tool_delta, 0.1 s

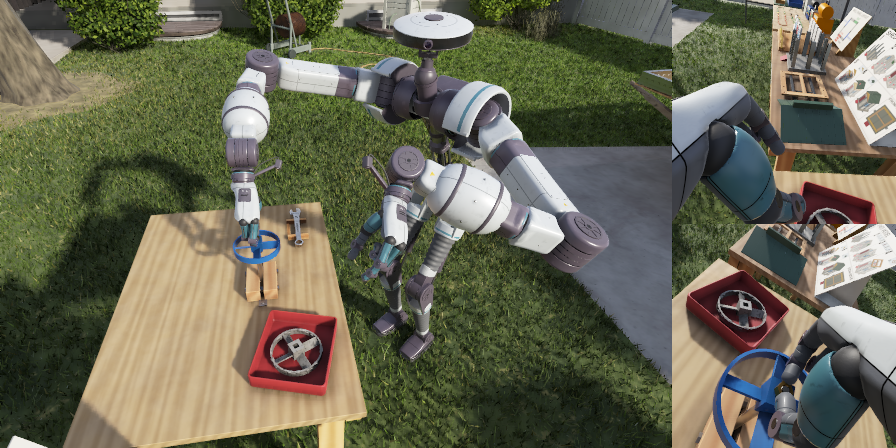R -234 726 910, 0 100 0, 5 0 -100, 3, tips 25 41 132, 27 74 136, 9 55 80. L 61 610 680, -59 77 -23, -37 -1 93, 34, tips 22 -21 153, 21 -95 154, 9 -54 93. Base. Camera 1786, 0 59 81, 100 -1 0

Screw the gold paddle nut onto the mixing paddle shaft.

R500500501500500530497t500508497i501491495m500502498 L500499500500500500501t500500500i500500500m500500500
